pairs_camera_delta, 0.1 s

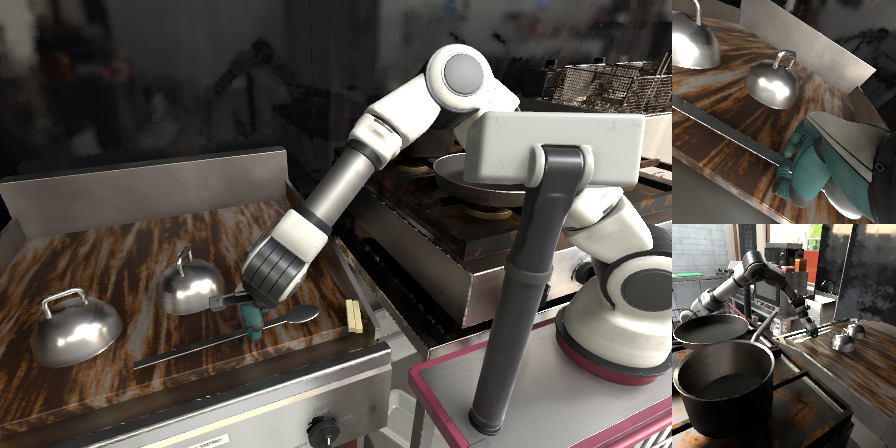R -161 203 688, -8 90 43, -41 -42 81, 5, tips 18 32 106, 18 61 108, 6 45 63, -10 43 55. Camera 497, -1 -89 -46

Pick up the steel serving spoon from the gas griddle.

position x=+1 y=+2 z=+1 rotation rx=+0.0 ry=+0.0 rz=-0.1 grip=+1 thumb thumb_x=+0 thumb_y=-2 thumb_z=+0 index index_x=+0 index_y=+3 index_z=+1 middle middle_x=+0 middle_y=+0 middle_z=+0 ring ring_x=+0 ring_y=-1 ring_z=+1
